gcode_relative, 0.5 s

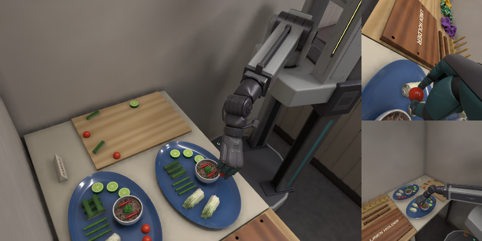R 447 420 118, 21 -6 -98, 11 99 -4, 5, tips 15 30 122, 15 66 123, 7 33 75, -8 30 68, -18 31 61. Base. Camera 804 893 879, -25 -67 -70, -96 26 9

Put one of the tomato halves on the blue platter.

G91 G1 X-16.6 Y-3.9 Z-86.3 A0.0 B0.0 C0.0 S0.0
